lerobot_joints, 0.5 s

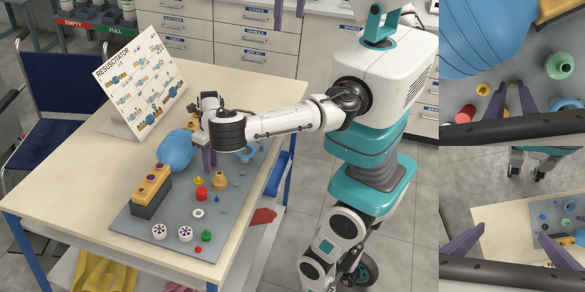R joints 141 23 -111 83 -45 98 -126, 426 -111 383, 0 0 -100, 0 100 0, 128. L joints 103 66 -121 111 -92 70 47, 409 335 27, 0 0 -100, 6 -100 0, 27. Torso joints 401. Base. Camera -293 1119 984, 50 -59 -64, -77 -64 -1
{"right_j1.pos": 140.5, "right_j2.pos": 22.6, "right_j3.pos": -111.1, "right_j4.pos": 82.7, "right_j5.pos": -45.0, "right_j6.pos": 97.8, "right_j7.pos": -125.5, "right_grip.pos": 100, "left_j1.pos": 102.7, "left_j2.pos": 65.9, "left_j3.pos": -120.6, "left_j4.pos": 110.9, "left_j5.pos": -92.0, "left_j6.pos": 70.5, "left_j7.pos": 47.3, "left_grip.pos": 21, "t1.pos": 400.6, "forward.pos": 0.0, "left.pos": 0.0, "turn_left.pos": 0.0}

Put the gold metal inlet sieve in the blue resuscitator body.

{"right_j1.pos": 140.6, "right_j2.pos": 22.6, "right_j3.pos": -111.1, "right_j4.pos": 82.8, "right_j5.pos": -45.0, "right_j6.pos": 97.8, "right_j7.pos": -125.5, "right_grip.pos": 100, "left_j1.pos": 104.5, "left_j2.pos": 66.9, "left_j3.pos": -119.5, "left_j4.pos": 111.5, "left_j5.pos": -90.7, "left_j6.pos": 72.9, "left_j7.pos": 46.5, "left_grip.pos": 8, "t1.pos": 400.6, "forward.pos": -0.2, "left.pos": 0.0, "turn_left.pos": 0.0}
